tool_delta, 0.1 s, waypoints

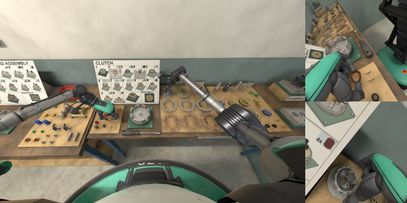R 122 527 562, 1 100 -1, -2 1 100, 66, tips 15 -8 124, 15 102 125, 6 43 74, -10 40 66, -21 39 60. L -250 540 293, -2 99 -17, -100 -2 -2, 16, tips 17 -25 107, 18 -67 107, 6 -44 64, -10 -41 58, -21 -41 52. Base. Head -3 51. Camera 595, 0 78 62, 100 0 0

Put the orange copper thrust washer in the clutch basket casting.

R499501499500500500499t500500500i500500500m500500498r500500500l500499499 L496470468500501500485t500499498i500503499m500500500r500501500l500500500 B500500500 E500499
